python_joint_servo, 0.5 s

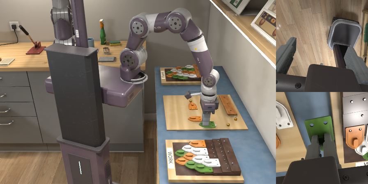R joints 92 18 48 88 1 26 -24, 51 -543 99, 1 1 -100, -93 -36 -1, 11. L joints 32 24 -6 118 0 44 -32, 364 377 263, 0 0 -100, 0 -100 0, 94. Torso joints 852. Base. Camera -1066 -698 849, 81 35 -47, 39 -92 -3
right.servo_j([1.602, 0.315, 0.846, 1.535, 0.016, 0.455, -0.411])
right.gripper.move(0.011)
left.servo_j([0.559, 0.413, -0.106, 2.064, 0.004, 0.770, -0.562])
left.gripper.move(0.094)
torso.move(0.852)
base.move(0.000, 0.000, 0.000)

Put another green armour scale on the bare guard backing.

right.servo_j([1.862, 0.459, 0.794, 1.400, 0.005, 0.492, -0.662])
right.gripper.move(0.000)
left.servo_j([0.558, 0.413, -0.106, 2.065, 0.003, 0.770, -0.560])
